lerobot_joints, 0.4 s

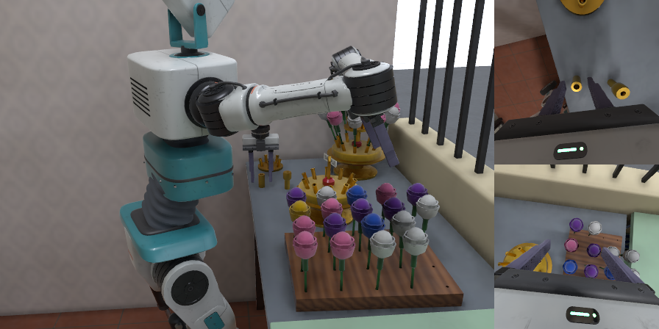R joints 110 53 -100 118 -102 89 -91, 489 -264 289, 38 -18 -91, -42 -91 0, 128. L joints 66 57 -91 107 70 -74 117, 407 270 35, 0 0 -100, 89 -45 0, 54. Torso joints 374. Base. Camera -320 -1118 704, 41 84 -36, 89 -45 -3
{"right_j1.pos": 109.6, "right_j2.pos": 53.4, "right_j3.pos": -100.4, "right_j4.pos": 118.3, "right_j5.pos": -102.1, "right_j6.pos": 89.0, "right_j7.pos": -90.8, "right_grip.pos": 100, "left_j1.pos": 66.0, "left_j2.pos": 56.8, "left_j3.pos": -91.0, "left_j4.pos": 107.4, "left_j5.pos": 70.5, "left_j6.pos": -73.9, "left_j7.pos": 116.6, "left_grip.pos": 42, "t1.pos": 374.1, "forward.pos": 0.0, "left.pos": 0.0, "turn_left.pos": 0.0}

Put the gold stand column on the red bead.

{"right_j1.pos": 109.6, "right_j2.pos": 53.5, "right_j3.pos": -100.4, "right_j4.pos": 118.3, "right_j5.pos": -102.1, "right_j6.pos": 89.0, "right_j7.pos": -90.8, "right_grip.pos": 100, "left_j1.pos": 66.0, "left_j2.pos": 56.8, "left_j3.pos": -91.0, "left_j4.pos": 107.4, "left_j5.pos": 70.4, "left_j6.pos": -73.9, "left_j7.pos": 116.6, "left_grip.pos": 11, "t1.pos": 374.1, "forward.pos": -0.2, "left.pos": 0.0, "turn_left.pos": 0.0}
